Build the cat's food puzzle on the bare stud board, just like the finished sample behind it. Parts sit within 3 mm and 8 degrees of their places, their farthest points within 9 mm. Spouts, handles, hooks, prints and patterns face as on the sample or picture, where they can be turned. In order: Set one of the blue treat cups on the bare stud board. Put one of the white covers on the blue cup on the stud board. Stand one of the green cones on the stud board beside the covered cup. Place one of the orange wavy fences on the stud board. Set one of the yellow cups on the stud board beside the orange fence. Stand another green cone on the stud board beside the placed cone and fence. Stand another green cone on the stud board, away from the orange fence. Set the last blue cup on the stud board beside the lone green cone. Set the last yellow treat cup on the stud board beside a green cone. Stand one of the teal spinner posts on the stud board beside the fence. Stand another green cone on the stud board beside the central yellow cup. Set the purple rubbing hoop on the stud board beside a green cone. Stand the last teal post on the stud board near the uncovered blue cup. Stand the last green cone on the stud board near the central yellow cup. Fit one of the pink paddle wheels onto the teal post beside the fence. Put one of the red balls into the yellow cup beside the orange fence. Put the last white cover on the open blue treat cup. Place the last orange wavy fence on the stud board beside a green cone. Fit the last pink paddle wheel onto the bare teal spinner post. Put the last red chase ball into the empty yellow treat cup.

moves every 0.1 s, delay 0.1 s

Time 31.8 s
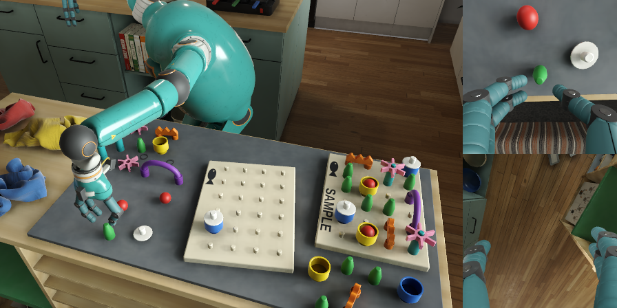C540 R335649654500600500514500401126t500425646i512574647m488574647e367620715 L418679407497600502591503459033t500525645i512476647m488476647e460627468

L500522501
L500521500
L500517500t500497500i500505500m500504500
L500511500t500489500i500512500m500512500
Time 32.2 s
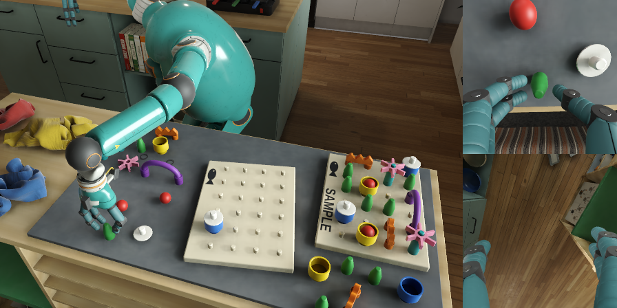C540 R335649654500600500514500401126t500425646i512574647m488574647e367620714 L418687407497600501591503459033t500525645i512476647m488476647e463629468

L500507500t500489500
Lt500496499i500504499m500503499
L500502500t500489495i500509496m500508496
Lt500478489i500517492m500516492
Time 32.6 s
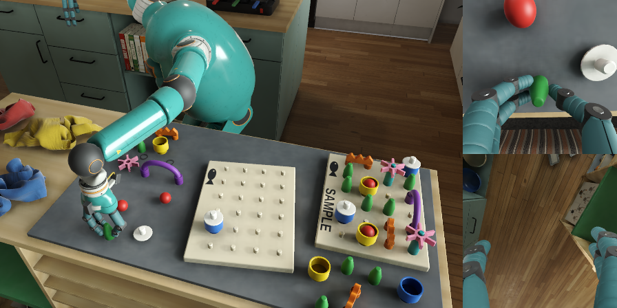C540 R335649654500600499514499401126t500425646i512574647m488574647e367620714 L418690407497600501591503459019t500519646i512483647m488483647e464630467

Lt500473486i500521490m500521491
hold
Li500521491m500521491
L500499501
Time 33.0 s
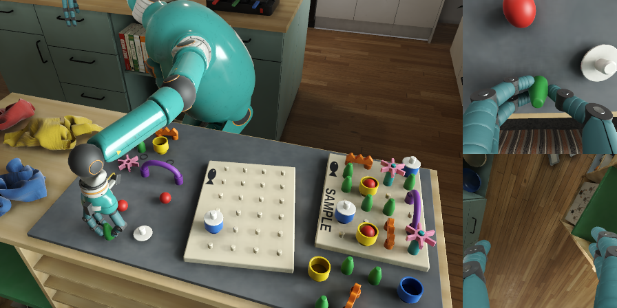C540 R335649654500600500514500401126t500425646i512574647m488574647e367620715 L418691407497600501591503459016t500517644i512485646m488484646e464630467

L500494502
L499487503
L497481509
L495478518500499500500
